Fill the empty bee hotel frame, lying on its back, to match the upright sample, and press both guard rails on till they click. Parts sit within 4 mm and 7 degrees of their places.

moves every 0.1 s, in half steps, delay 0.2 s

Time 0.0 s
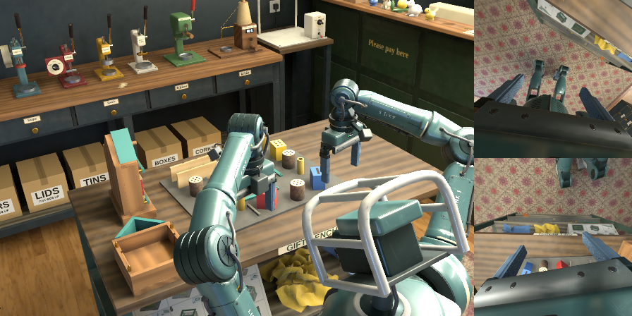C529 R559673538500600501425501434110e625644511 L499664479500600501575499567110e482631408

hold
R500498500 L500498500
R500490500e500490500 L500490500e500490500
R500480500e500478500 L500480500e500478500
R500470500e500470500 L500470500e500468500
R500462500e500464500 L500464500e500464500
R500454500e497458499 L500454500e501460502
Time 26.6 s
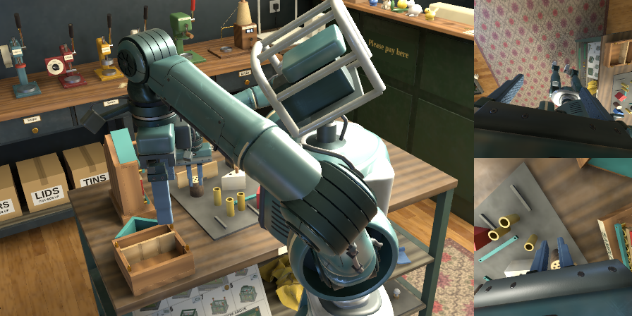C529 R458710597500600499400500491019e530639607 L469605409499600500491499600110e522582367

R496502547502536499500
R496502547502536499500
R496502547500536500500
R497504548500538500500
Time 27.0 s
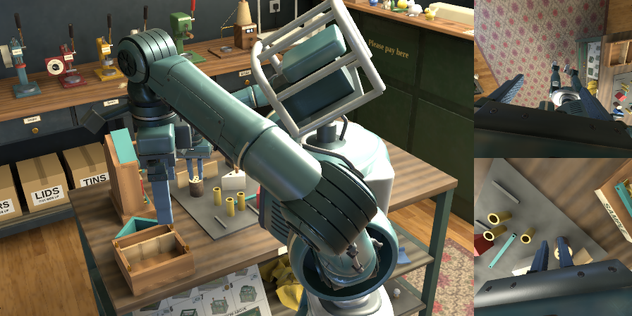C529 R458711609500600500402500522019e530639607 L469605409499600500491499600110e522582367

R497504548500538500500
R496502547500536500500
R496502547500536500500
R496504547502536499500
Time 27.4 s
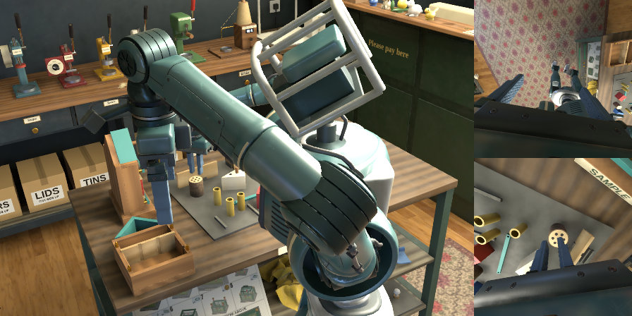C529 R457711618500600499411500545019e529639607 L469605409499600500491500600110e522582367

R496502547502536499500
R496502547500536500500
R497502548500536500500
R496504547500536500500
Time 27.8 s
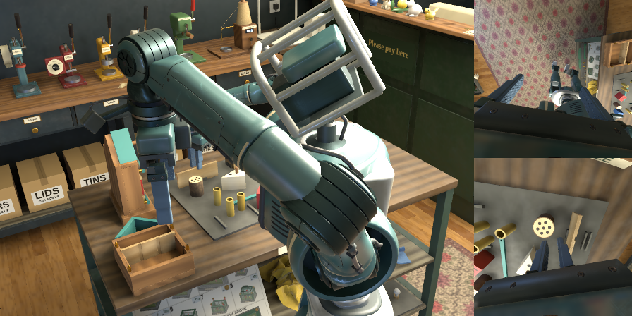C529 R457712628500600500427500568019e526640607 L469605409499600500491499600110e522582367

R497502544500534500500
R497502535500528500500
R497500526502520499500
R497500513
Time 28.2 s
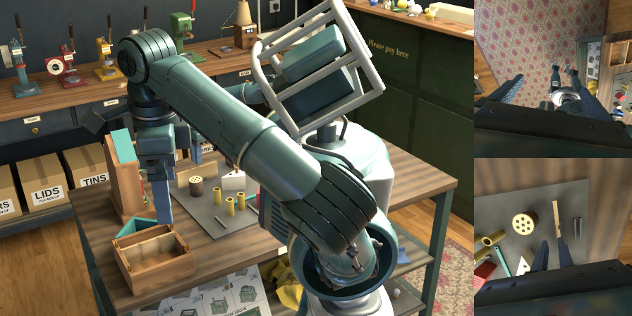C529 R456713638500600499448501585019e522640607 L469605409499600500491500600110e522582367

R499500503501502502500
hold
R501500502500500500500
hold
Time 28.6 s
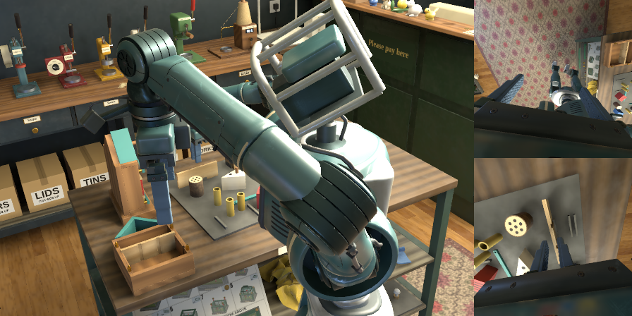C529 R456713639500600500450500586019e521640607 L469605409499600500491500600110e522582367

hold
R499514498
R499530498502500499500
R498540501
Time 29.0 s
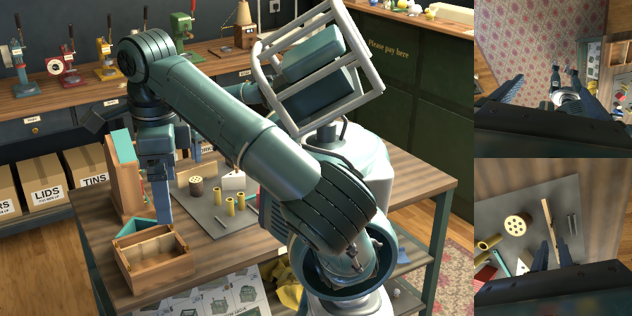C529 R456714639500600500449500586019e521641607 L469605409499600500491499600110e522582367

R499540503
R500536500
R502528499
R500516500
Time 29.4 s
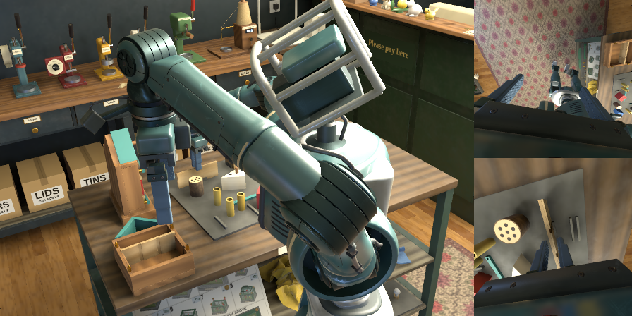C529 R456723639501600501449500586019e518642607 L469605409499600500491500600110e522582367

hold
hold
R500500500500500500481
hold
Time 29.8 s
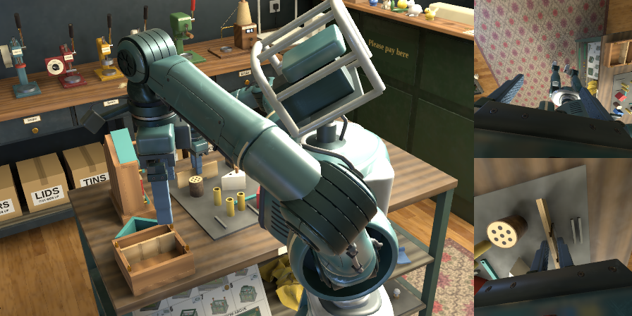C529 R456724639500600501449500586019e517642606 L469605409499600500491500600110e522582367

hold
hold
hold
hold
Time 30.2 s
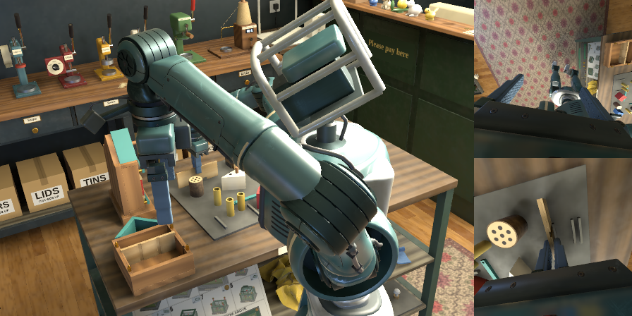C529 R456724639500600501449500586007e517642606 L469605409499600500491500600110e522582367

R500496500
R500476500
R500454500
R500436496
R500426487
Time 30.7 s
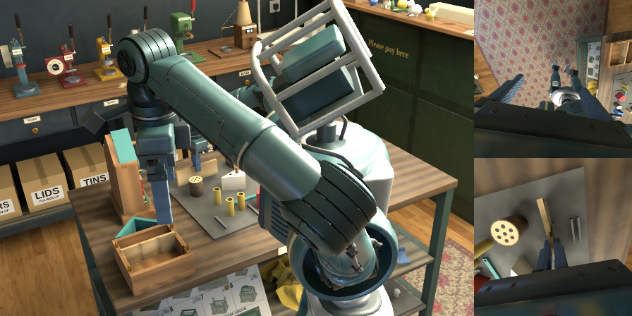C529 R456717639500600501449500586007e519641607 L469605409499600500491500600110e522582367

R496424466
R493432445
R488456423e518504500 Le500500500
R486476404500502500500
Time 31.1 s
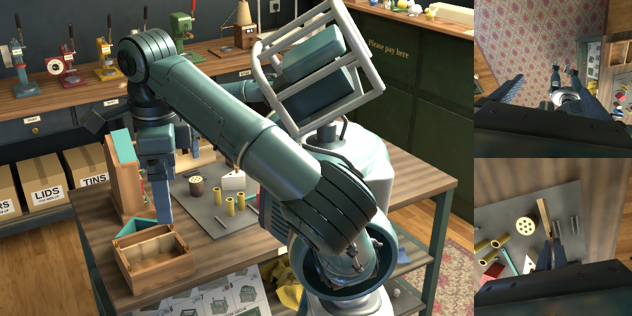C529 R455703632500600501450499586007e525639607 L469605409499600500491500600110e522582367

R483492394
R486500391
R485502389
R485502389499502498500
